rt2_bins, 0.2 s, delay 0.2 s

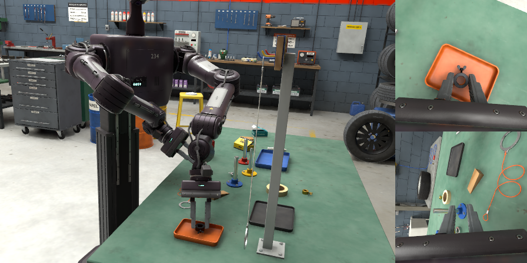R 348 80 105, 81 36 -47, -24 -53 -82, 20. L 614 -108 27, 37 -27 -89, -59 -81 0, 27. Base. Camera 1259 -672 539, -74 62 -27, 63 78 5

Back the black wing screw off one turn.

0 128 128 128 128 128 128 209 127 128 126 128 128 128 254 128 128 128
